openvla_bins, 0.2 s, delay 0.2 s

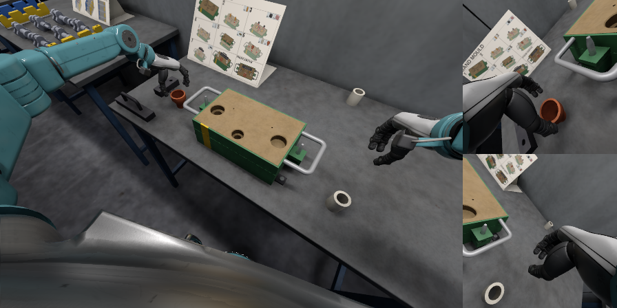R 322 -2 402, 0 54 84, 32 -79 52, 24, tips 15 27 124, 24 67 125, 6 66 125. L -207 -248 684, 0 55 84, -71 59 -38, 73, tips 15 -3 124, 24 -90 125, 7 -91 125. Base. Camera 527, 0 -55 -84

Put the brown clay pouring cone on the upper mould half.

128 128 128 128 128 128 63 128 128 128 128 128 128 128 128 128 128 128 129 128 128 128 194 128 128 128 128 128 128 128 128 128 128 128 128
